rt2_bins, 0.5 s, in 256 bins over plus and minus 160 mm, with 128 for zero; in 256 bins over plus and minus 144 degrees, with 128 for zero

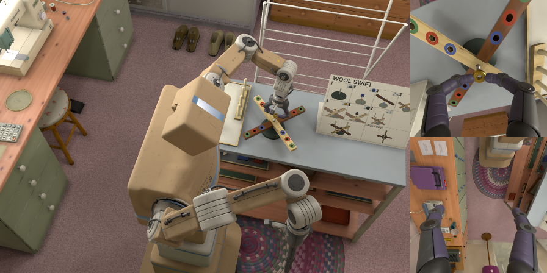R 391 -242 555, 3 0 -100, 0 100 0, 126, tips 0 -74 146, 0 74 147. L 296 520 111, 0 1 -100, -97 25 0, 17, tips 0 18 130, 0 -15 130. Base. Camera 246 -703 1793, -12 52 -84, 97 23 0

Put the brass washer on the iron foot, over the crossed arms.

0 128 128 128 128 128 128 0 128 128 128 128 128 128 129 127 119 128 128 128 250 128 128 128 128 128 128 128 128 128
